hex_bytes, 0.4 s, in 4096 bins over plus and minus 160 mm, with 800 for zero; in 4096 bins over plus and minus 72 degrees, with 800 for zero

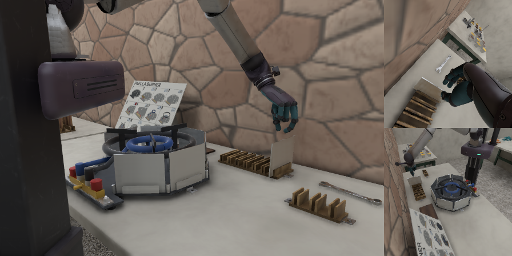R 280 214 941, 0 100 0, 69 0 -73, 15, tips 15 32 124, 24 62 125, 6 62 125, -10 40 66, -22 39 59. Base. Camera 1189, 0 22 98, 100 2 0

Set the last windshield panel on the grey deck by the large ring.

7F480A84C800800800D7A800800800800800800800800800800800800800800800800800800
